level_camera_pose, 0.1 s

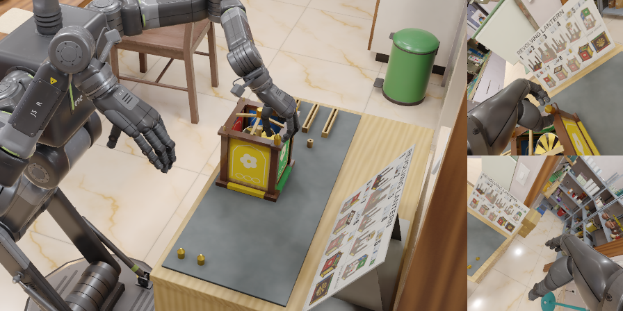R -143 754 910, 0 100 0, 94 0 -35, 96, tips 15 -12 123, 21 106 124, 4 106 125, -13 107 122, -28 104 102. L 149 1043 1340, 0 100 1, -94 0 35, 27, tips 15 -26 125, 23 -67 125, 7 -68 125, -10 -41 66, -21 -39 60. Base. Camera 2119, 2 64 77, 100 -3 0
R464688477500600500594500465096t500500500i500500500m500500500r500500500l500500500 L537761585500600501406500535027t500500500i500500500m500500500r500500500l500500500 B500500500

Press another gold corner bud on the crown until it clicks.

R464688478 L537761585500600500406500535020t500495499i500503500m500503500r500500499
